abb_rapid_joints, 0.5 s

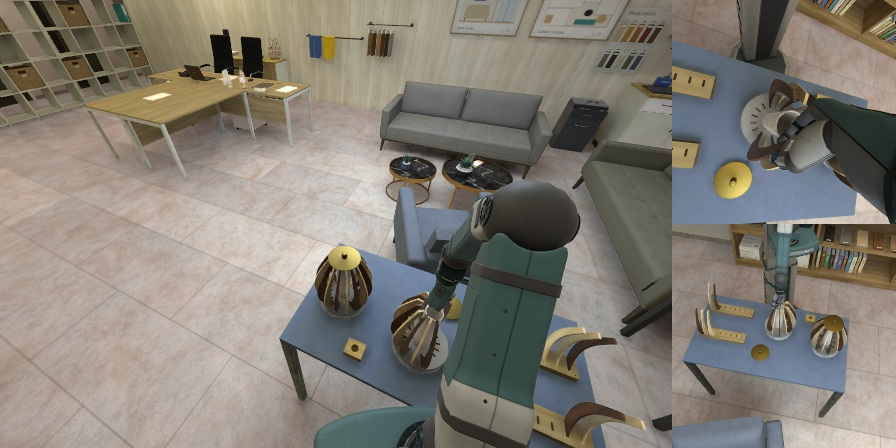R joints 24 34 116 30 -145, 457 -210 1083, 31 -52 -80, -41 68 -60, 4, tips 16 32 124, 16 62 125, 6 41 64. Torso joints 861. Base. Camera 24 168 1820, 75 -4 -66, -6 -100 0
MoveAbsJ [23.8,33.6,116.4,29.9,-144.9], vmax, fine, tool0;
g_MoveTo 3.8;
Set_thumb [16.4,32.4,124.1];
Set_index [15.7,61.7,125.5];
Set_middle [5.9,40.6,64.0];
Set_torso [860.8];
Set_base [0.0,0.0,0.0];

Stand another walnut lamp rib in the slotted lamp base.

MoveAbsJ [24.2,35.0,115.3,29.6,-145.2], vmax, fine, tool0;
g_MoveTo 0.0;
Set_thumb [17.4,44.3,121.1];
Set_index [17.7,48.4,121.3];
Set_middle [5.9,40.6,64.1];
